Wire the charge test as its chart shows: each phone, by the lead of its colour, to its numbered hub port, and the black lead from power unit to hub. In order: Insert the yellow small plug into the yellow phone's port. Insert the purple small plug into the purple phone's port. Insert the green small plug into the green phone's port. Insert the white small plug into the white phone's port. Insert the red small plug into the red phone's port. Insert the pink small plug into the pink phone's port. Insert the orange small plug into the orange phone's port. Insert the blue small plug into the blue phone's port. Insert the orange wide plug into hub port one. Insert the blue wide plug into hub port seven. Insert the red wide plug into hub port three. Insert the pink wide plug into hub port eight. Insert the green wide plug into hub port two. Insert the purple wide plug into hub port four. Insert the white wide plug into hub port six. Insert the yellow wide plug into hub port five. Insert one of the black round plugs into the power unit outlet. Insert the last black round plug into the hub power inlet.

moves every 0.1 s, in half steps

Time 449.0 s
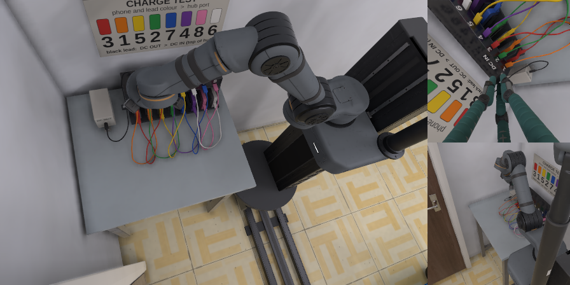C566 R474685368474583550538556427013e540596340

R453528547527522512500
R468534538521514509500
R484534527512506503500
R495522514
hold
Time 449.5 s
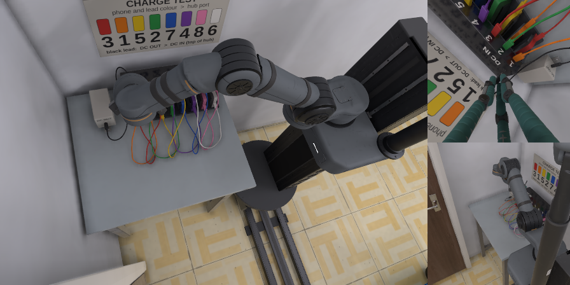C566 R464693378478570567523571433013e530609339

hold
hold
hold
hold
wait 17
R500502502500500502500
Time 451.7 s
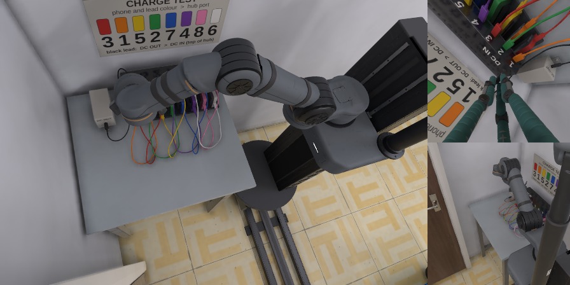C566 R465693378477571567523571433013e530609339

R498506504
R500508504
R500508504
R500508502498500500500
R500510500
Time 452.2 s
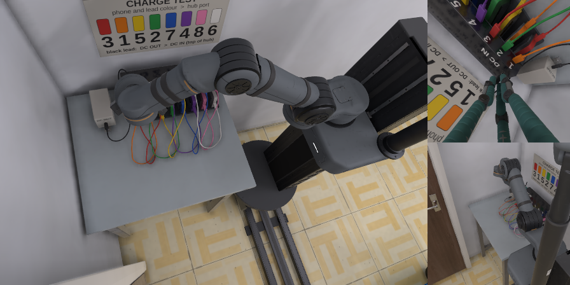C566 R465695379477571567523571433013e530610339

R500510500
R500510500
R500510500
R500512500
R500514500
